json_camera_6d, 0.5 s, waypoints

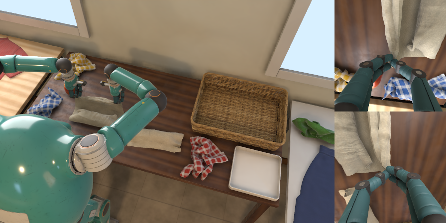R -251 -62 1519, 1 52 86, 24 -83 50, 0, tips 0 -8 146, 12 -1 145, -12 3 147. L -482 -93 1547, 0 52 85, -26 83 -50, 0, tips 0 9 146, 12 -2 147, -12 -5 147. Base. Camera 2050, 2 -58 -81
{"right": {"position": [-0.251, -0.062, 1.519], "rotation": [-0.971, -0.199, 0.129, 0.237, -0.832, 0.502], "gripper": 0.000, "thumb": [0.000, -0.008, 0.146], "index": [0.012, -0.001, 0.145], "middle": [-0.012, 0.003, 0.147]}, "left": {"position": [-0.482, -0.093, 1.547], "rotation": [0.965, 0.220, -0.139, -0.261, 0.826, -0.500], "gripper": 0.000, "thumb": [0.000, 0.009, 0.146], "index": [0.012, -0.002, 0.147], "middle": [-0.012, -0.005, 0.147]}, "base": [0.000, 0.000, 0.000]}

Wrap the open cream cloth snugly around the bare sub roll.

{"right": {"position": [-0.252, -0.058, 1.511], "rotation": [-0.971, -0.200, 0.130, 0.238, -0.835, 0.496], "gripper": 0.000, "thumb": [0.000, -0.001, 0.143], "index": [0.012, -0.004, 0.144], "middle": [-0.012, -0.004, 0.145]}, "left": {"position": [-0.483, -0.090, 1.540], "rotation": [0.966, 0.220, -0.139, -0.260, 0.828, -0.497], "gripper": 0.000, "thumb": [0.000, 0.001, 0.142], "index": [0.012, 0.004, 0.145], "middle": [-0.012, 0.001, 0.144]}, "base": [0.000, 0.000, 0.000]}
